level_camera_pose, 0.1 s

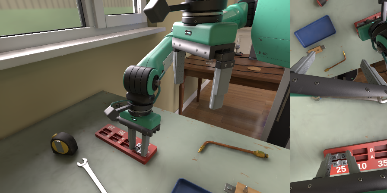R -38 361 361, -10 99 -13, -81 0 59, 34. L 92 142 298, 0 100 0, -36 0 93, 110. Camera 1192, -2 46 89, 100 5 0
R490590340490599487419500559034 L523535324500600500464500593110

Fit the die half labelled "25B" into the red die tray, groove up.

R490591340490599487419500559046
